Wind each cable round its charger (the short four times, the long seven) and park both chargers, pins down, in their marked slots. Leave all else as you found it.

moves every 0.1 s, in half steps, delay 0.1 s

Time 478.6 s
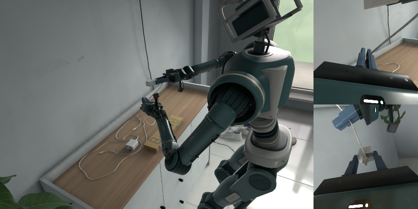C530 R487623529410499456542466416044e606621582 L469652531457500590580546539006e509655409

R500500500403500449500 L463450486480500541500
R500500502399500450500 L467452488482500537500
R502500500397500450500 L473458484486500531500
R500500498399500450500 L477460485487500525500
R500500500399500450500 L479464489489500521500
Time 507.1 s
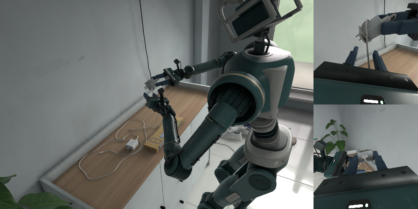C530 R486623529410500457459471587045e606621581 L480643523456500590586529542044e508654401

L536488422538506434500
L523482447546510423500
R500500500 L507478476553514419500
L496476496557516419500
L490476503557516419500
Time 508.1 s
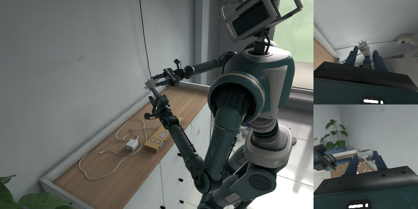C530 R487623529410500457459471587045e606621582 L484631510460473588526405483044e535667395

L478482537515504479500
L484488531
hold
hold
L500500500
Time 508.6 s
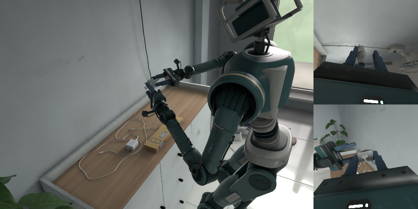C530 R487623529410500457459471587045e606621582 L480628517458470586512404473044e534669406

R500500500
hold
hold
hold
hold
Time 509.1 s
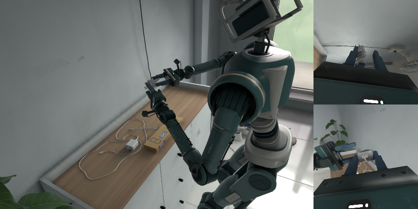C530 R487623529410500457459471587045e606621582 L480628517458470586513404473044e534669406

hold
hold
hold
hold
hold
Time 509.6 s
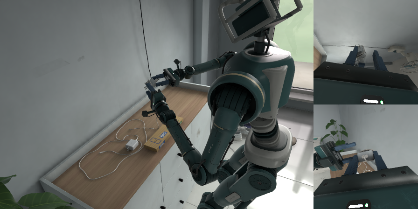C530 R487623529410500457459471587045e606621582 L480628517458470586513404473044e534669406

hold
hold
hold
hold
hold
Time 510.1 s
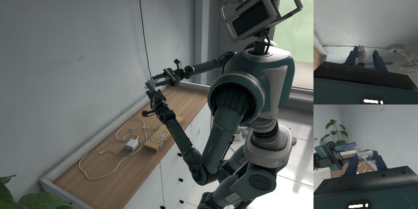C530 R487623529410500457459471587045e606621582 L480628517458470586513404473044e534669406

hold
hold
hold
hold
hold
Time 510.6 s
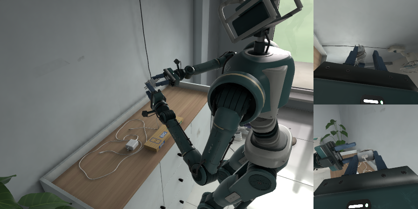C530 R487623529410500457459471587045e606621582 L480628517458470586513404473044e534669406

hold
hold
hold
hold
hold
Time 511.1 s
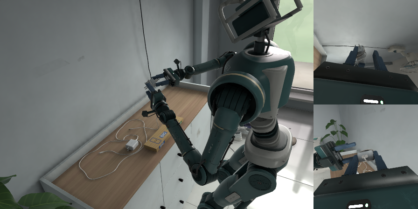C530 R487623529410500457459471587045e606621582 L480628517458470586513404473044e534669406

hold
hold
hold
hold
hold
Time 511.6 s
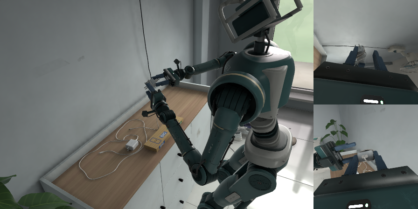C530 R487623529410500457459471587045e606621582 L480628517458470586513404473044e534669406

hold
hold
L495506510507506488483
L487514521514510473500
L482520531520514459500
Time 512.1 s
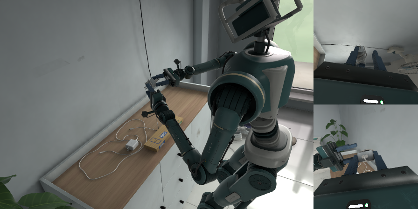C530 R487623529410500457459471587045e606621582 L479629519458470586506405470036e534669407

L478522539523516453500
L478512539518512465500
L482502537509508479500
L488496529
L491496519500500498473
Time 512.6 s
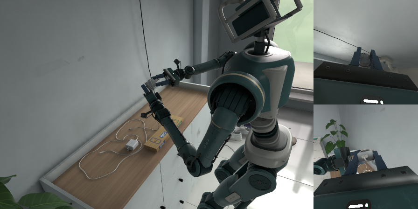C530 R487623529410500457459471587045e606621582 L474632529458470586474413458027e530667417

L494498508500500500500
hold
hold
R500498498500498500500
hold
